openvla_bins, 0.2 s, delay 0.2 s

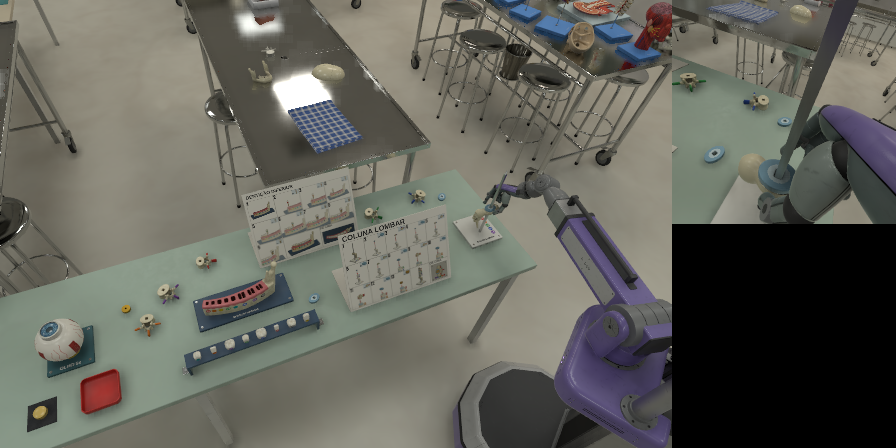R 603 -71 1685, -41 71 57, -38 -70 60, 26, tips 16 14 122, 15 76 123, 7 34 78, -8 30 70, -18 31 62. Base. Camera 1390, 3 -65 -76

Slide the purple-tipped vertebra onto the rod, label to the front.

131 122 123 128 128 128 81 128 130 128 128 128 128 128 129 130 128 128 129 128 128 128 128 128 128
